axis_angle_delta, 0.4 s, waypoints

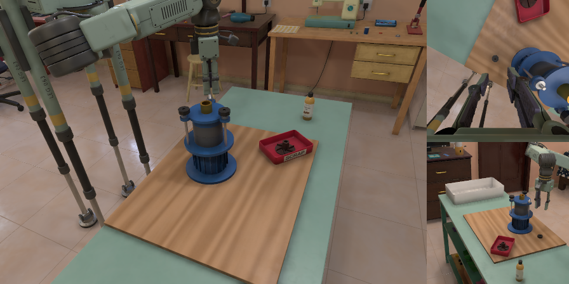R 555 161 212, 0 -1 -100, 73 -68 1, 37. Base. Camera 1096 -421 572, -56 59 -58, 76 65 -6

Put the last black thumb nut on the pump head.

position: -0.4 1.2 -11.2; rotation: 0.01 0.00 1.00 40.6
base: 0.0 0.0 0.0
